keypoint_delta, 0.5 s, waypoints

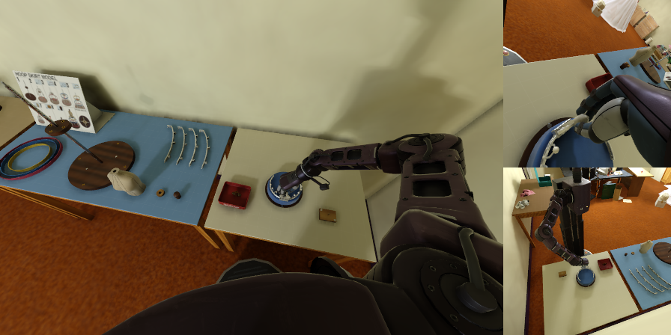R 140 641 307, 1 100 0, -97 1 -22, 8, tips 12 28 104, 20 48 105, 5 49 105, -8 35 47, -18 35 43. Base. Head -10 56. Camera 754, 0 83 56, 100 0 0

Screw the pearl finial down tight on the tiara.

R499500500481500479511499523t503513496i499494498m500496498r500501499l500500500 B500500500 E500499
